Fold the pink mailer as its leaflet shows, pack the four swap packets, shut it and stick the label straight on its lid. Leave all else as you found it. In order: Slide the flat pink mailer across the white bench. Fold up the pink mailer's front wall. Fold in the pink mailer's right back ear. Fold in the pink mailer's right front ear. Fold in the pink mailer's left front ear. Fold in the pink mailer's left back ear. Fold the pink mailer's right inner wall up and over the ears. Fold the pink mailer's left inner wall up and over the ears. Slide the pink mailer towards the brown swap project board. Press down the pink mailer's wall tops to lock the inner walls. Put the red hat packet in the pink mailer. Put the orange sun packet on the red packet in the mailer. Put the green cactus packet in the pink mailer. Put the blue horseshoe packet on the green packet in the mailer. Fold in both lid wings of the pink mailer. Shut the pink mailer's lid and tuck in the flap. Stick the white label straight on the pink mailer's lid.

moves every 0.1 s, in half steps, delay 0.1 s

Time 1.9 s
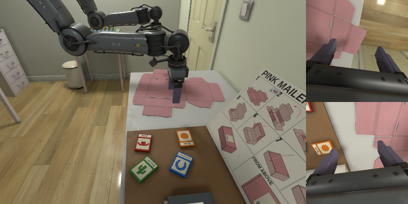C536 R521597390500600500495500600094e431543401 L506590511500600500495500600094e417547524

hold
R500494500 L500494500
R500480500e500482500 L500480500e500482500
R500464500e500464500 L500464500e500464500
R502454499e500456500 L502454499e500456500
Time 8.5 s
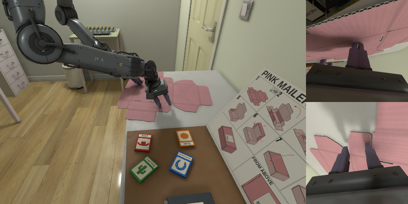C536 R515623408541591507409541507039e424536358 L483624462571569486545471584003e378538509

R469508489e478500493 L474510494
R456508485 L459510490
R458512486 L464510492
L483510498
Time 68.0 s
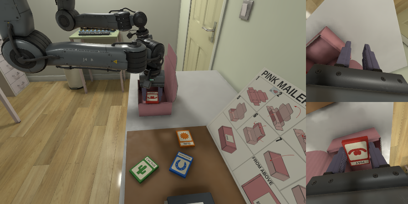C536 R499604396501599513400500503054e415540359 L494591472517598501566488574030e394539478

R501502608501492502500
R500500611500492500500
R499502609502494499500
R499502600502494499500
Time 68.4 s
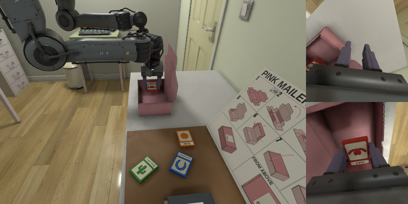C536 R499604420500599513400500497054e425540362 L494591472517598501566488574030e394539479

R499500562
hold
hold
hold
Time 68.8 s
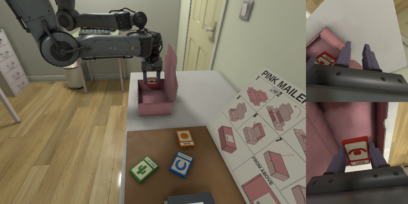C536 R498604431500599514400500495054e432538366 L494591472517598501566488574030e394539478

R501534502
R500568500
R501578497
R502574499
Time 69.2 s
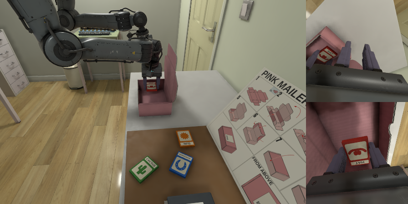C536 R498614431499599514400500495054e434538365 L494591472517598501566488574030e394539478

R500558500
R499538498500500500510
R500518500
hold
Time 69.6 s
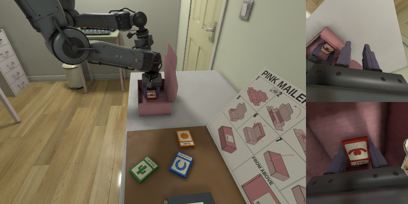C536 R498625431499599514400500495054e439537365 L494591472517598501566488574030e394539478

hold
hold
hold
R500492500
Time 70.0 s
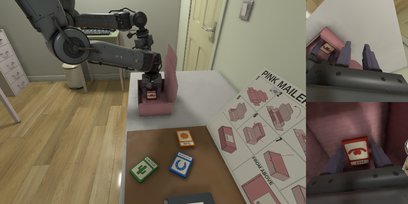C536 R498625431499599514400500495064e439537365 L494591472517599501566488574030e394539478

R500454500
R499414498
R501400488
R501408472
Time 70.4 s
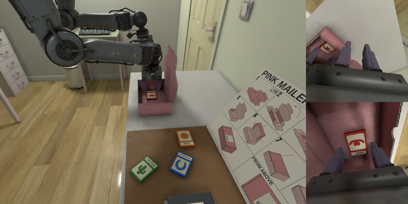C536 R498613430500599514400500495064e435538364 L494591472517599501566488574030e394539478

R502444436
R501480404
R500498389
R502502390500498500500
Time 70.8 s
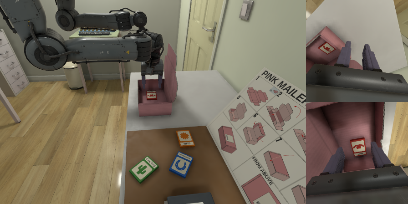C536 R499603415500599514400500495064e425540362 L494591472517599501566488574030e394539478

R503502392
R502502393
R502502393
R503502392498500501504
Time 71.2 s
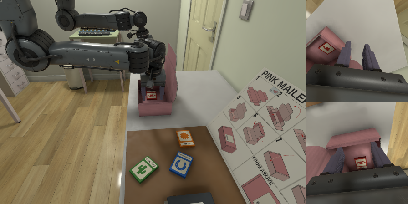C536 R499603391499599514400500494064e417540361 L494591472517599501566488574030e394539478

R510502392498498501500
R523506399
R549514413
R570520424e568502470 L500500500
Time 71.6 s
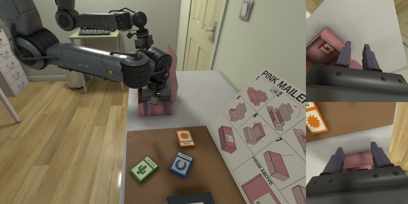C536 R503604368499599514400500493065e418539364 L493591472517599501566488574030e394539478

R585522434
R587524442
R590524443
R585522448499498498500
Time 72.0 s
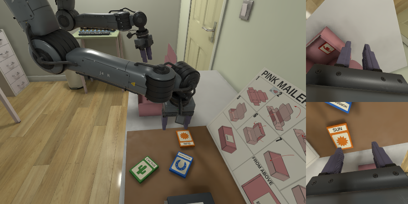C536 R521610354498599514400499493068e435539356 L493591472517598501566488574030e394539478

R553512467
hold
R496502502
hold
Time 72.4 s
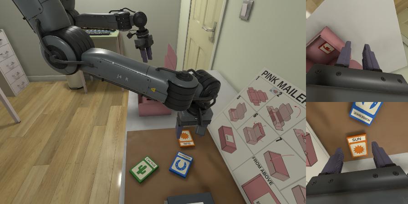C536 R530612348499599514400500492068e447536348 L493591472517598501566488574030e394539478

R501504502500502500497
R502526512
R502550521500500500500
R500556518
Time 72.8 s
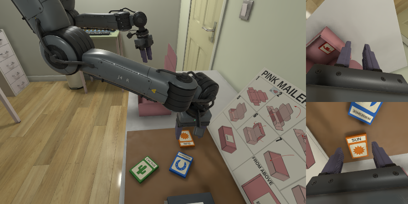C536 R530616350499599514400500493065e448536347 L493591472517599501566488574030e394539478

R501548506
R501528502
R500508500
hold
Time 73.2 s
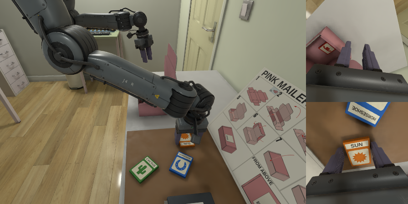C536 R531624352499599514400500493065e451534344 L494591472517598501566488574030e394539478

R499500498500500500497
R500500500500500500496
hold
hold
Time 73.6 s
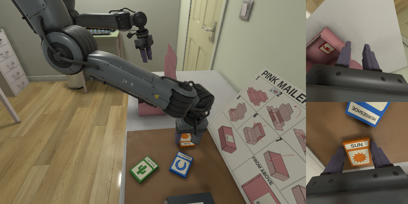C536 R531624352499599514400500493061e451534344 L493591472517599501566488574030e394539478

R500500500500500500497
hold
R500500500500500500497
hold
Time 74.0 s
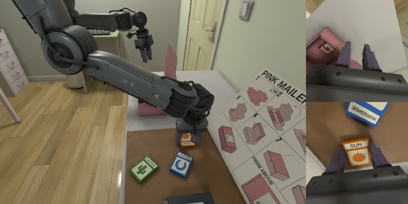C536 R531624352499599514400500493055e451534344 L493591472517599501566488574030e394539478

R500500500500500500497
hold
R498492501
R491456505
R479422511
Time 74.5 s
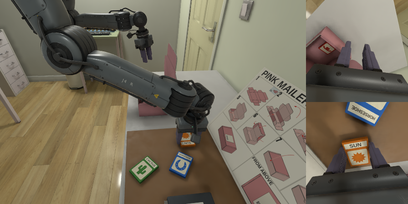C536 R530622352499599514400500493054e450534344 L494591472517598501566488574030e394539478

R450430525
R421454540
R405468546
R407470550
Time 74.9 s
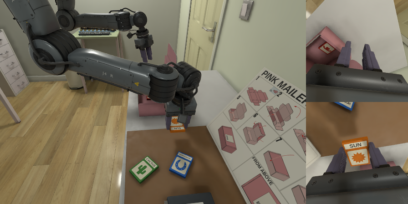C536 R518609358500599514400501493054e436539354 L493591472517599501566488574030e394539478

R416474559
R427480575501502502500
R453490591
R478498603
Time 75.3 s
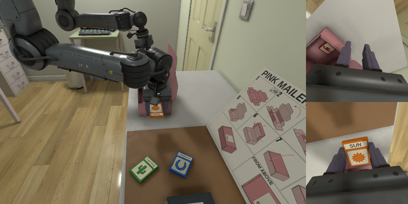C536 R501604372499599514400500494054e418540364 L493591472517599501566488574030e394539478

R494500608
R497502608
R499502609
R499502609
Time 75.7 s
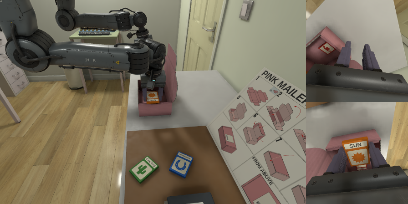C536 R499604396499599514400500494054e417540361 L493591472517599501566488574030e394539478

R499502609
R497502608500502500500
R498502607
R499502600
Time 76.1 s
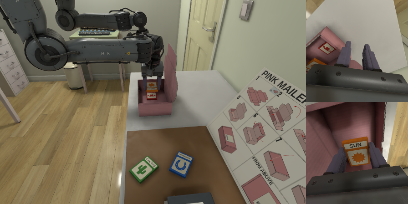C536 R498604420499599513400500495054e426540362 L493591472517598501566488574030e394539479

R499500562
hold
R497500499
hold
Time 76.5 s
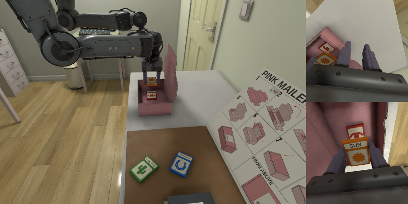C536 R498605431499599513400500495054e432538366 L493591472517598501566488574030e394539478

R500506500502500499500
R500544500
R500582500e521498493
R502582499
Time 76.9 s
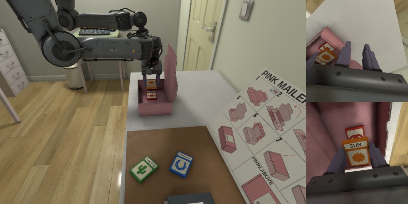C536 R498611431499599514400500495054e433538365 L493591472517599501566488574030e394539478

R500562500500500500510
R501532497
R502510499
hold
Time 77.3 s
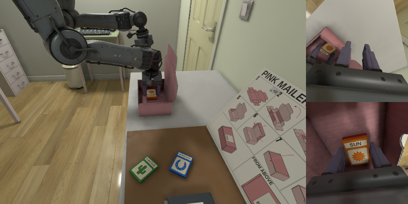C536 R498622431499599514400500495064e437538365 L494591472517598501566488574030e394539478

R500492500
R500452500
R500416496
R498410476500506500500
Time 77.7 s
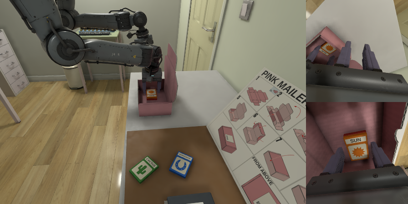C536 R499615431499599514400500495064e436538365 L493591472517599501566488574030e394539478

R499426451500512500500
R500460420500518500500
R501490400498522501500
R500502389498524501500
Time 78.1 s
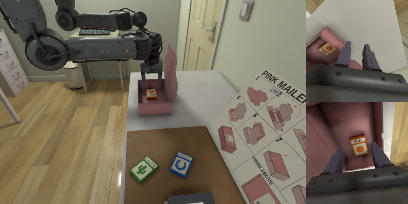C536 R499603418501599514400500505064e425540363 L494591472517599501566488574030e394539478

R501502391500524500500
R502502393500524500500
R502502393500524500504
R499502392500524500500
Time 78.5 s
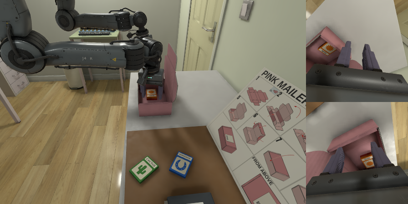C536 R499603394503599514403500523064e414540358 L493591472517599501566488574030e394539478

R495504394498524501500
R491508394498524501500
R485512395500524500500
R482514394500524500500
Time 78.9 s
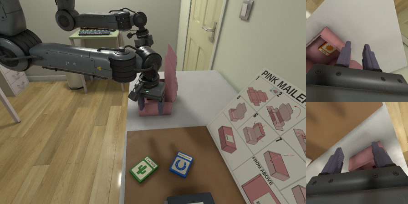C536 R497604370506599513409500541068e407539360 L494591472517598501566488574030e394539478

R480516395498524501500
R480516395497524499500
R480514395499524498500
R478514396500524500500
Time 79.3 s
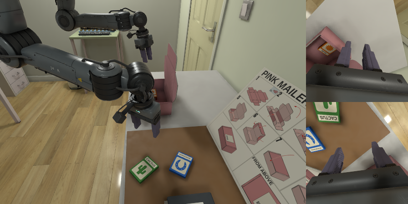C536 R493608347508599512418500557068e405538364 L493591472517598501566488574030e394539478

R481516397498526501500
R480516395498526501500
R479514402500522500500
R487508441500512500500
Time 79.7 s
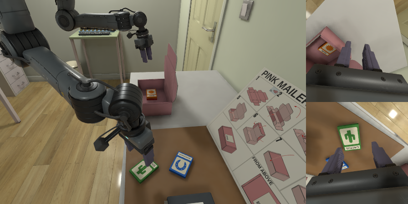C536 R488611324510599510430500571068e410539365 L493591472517598501566488574030e394539478

R497502481
hold
hold
R510526506500500500497
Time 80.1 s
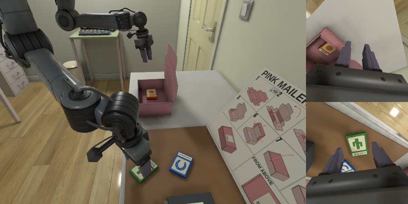C536 R487612319510599510432500574068e413539364 L493591472517598501566488574030e394539478

R518554513
R513558511e490502464
R503546505e495500478
R501526502e498500488
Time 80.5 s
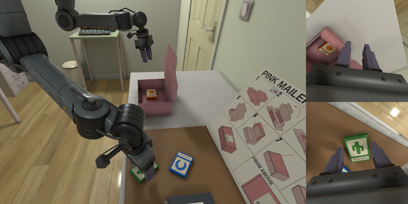C536 R490622321510599510432499574065e411540358 L493591472517599501566488574030e394539478

R502508499e498500496
hold
R500500500500500500497
R500500500500500500496
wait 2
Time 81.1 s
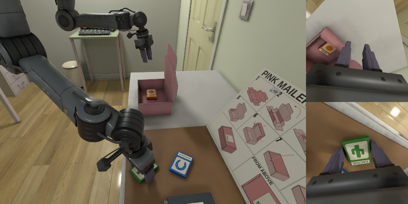C536 R490624321510599510432500574065e411540356 L493591472517599501566488574030e394539478

hold
R500500500500500500497
hold
R500500500500500500497
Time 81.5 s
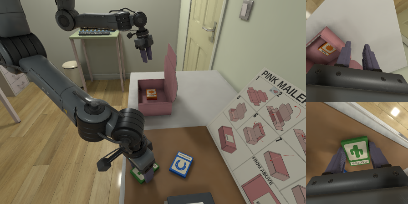C536 R490624321510599510432500574058e411540356 L493591472517599501566488574030e394539478

hold
R500500500500500500497
hold
hold
R501492502
